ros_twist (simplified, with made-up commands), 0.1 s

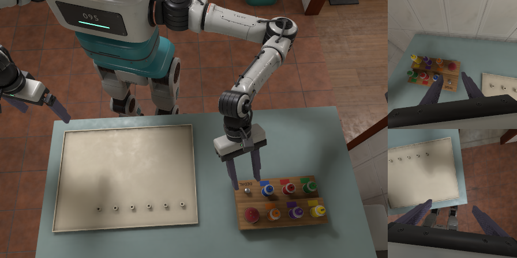R 435 -68 246, 0 0 -100, 0 -100 0, 128. L 471 552 191, 46 33 -82, 59 -81 0, 58. Base. Camera 691 455 1030, -37 -10 -92, -25 97 0

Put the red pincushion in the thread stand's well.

finished: true
